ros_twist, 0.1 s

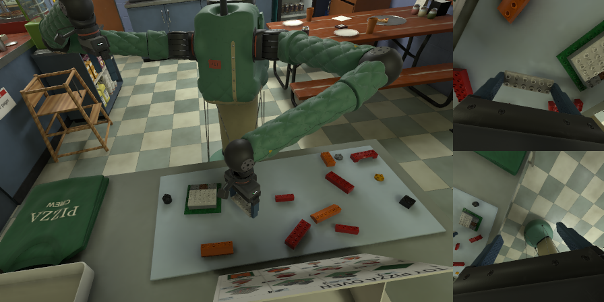R 576 -324 385, 0 0 -100, -52 -85 0, 110. L 829 189 69, 0 0 -100, -66 -75 -1, 95. Base. Camera 1290 278 715, -72 -20 -66, -20 98 -8

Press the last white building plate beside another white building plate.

right_twist: {linear: {x: 0.000, y: 0.000, z: 0.000}, angular: {x: 0.00, y: 0.00, z: 0.00}}
right_gripper: {position: 0.110}
left_twist: {linear: {x: -0.055, y: -0.117, z: 0.017}, angular: {x: -0.03, y: -0.02, z: 0.65}}
left_gripper: {position: 0.085}
cmd_vel: {linear: {x: 0.000, y: 0.000}, angular: {z: 0.00}}
